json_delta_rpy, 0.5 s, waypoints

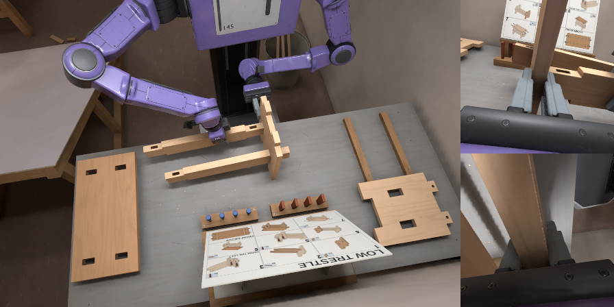R 361 -139 94, 1 20 -98, -100 2 0, 28. L 317 17 137, 100 -2 0, -2 -100 -2, 18. Base. Camera 819 -171 1031, -39 4 -92, 20 98 -4

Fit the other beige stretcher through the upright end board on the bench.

{"right": {"position": {"x": 0.0, "y": 12.8, "z": 0.7}, "rotation": {"roll": -0.6, "pitch": 0.0, "yaw": -0.1}, "grip": 0.00}, "left": {"position": {"x": -0.6, "y": -0.9, "z": 0.0}, "rotation": {"roll": -1.1, "pitch": 0.3, "yaw": -0.6}, "grip": 0.00}, "base": {"forward": -0.2, "left": 0.0, "turn_left": 0.0}}
